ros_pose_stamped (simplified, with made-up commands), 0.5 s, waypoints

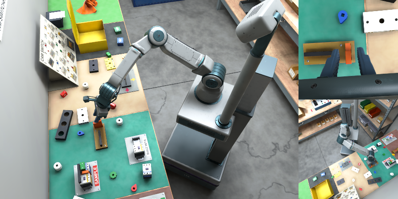R 544 450 118, 32 27 -91, 65 -76 1, 32. Base. Camera -8 943 1263, 25 -52 -82, -90 -44 0
pose: {position: {x: 0.5440, y: 0.4505, z: 0.1184}, orientation: {x: -0.916, y: -0.340, z: -0.201, w: 0.072}}
gripper: {position: 0.0324}
base: {forward: 0.0000, left: 0.0000, turn_left: 0.000}

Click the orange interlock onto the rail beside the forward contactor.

pose: {position: {x: 0.5413, y: 0.4496, z: 0.0876}, orientation: {x: -0.920, y: -0.327, z: -0.202, w: 0.071}}
